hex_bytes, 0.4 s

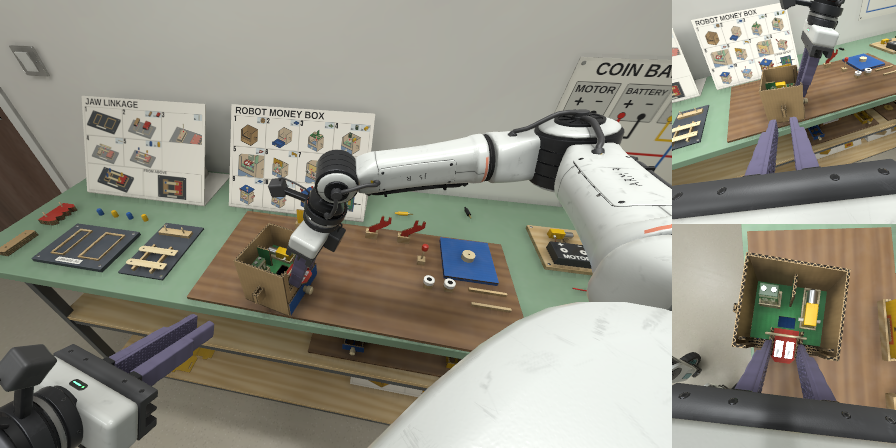R -71 473 408, -28 95 12, 40 0 92, 39. L -204 398 235, 34 46 82, 92 0 -38, 20. Base. Head -39 40. Camera 558, 0 64 77, 100 0 0

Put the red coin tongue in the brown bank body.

800800800800800800937800800800800800800D80800800800800800
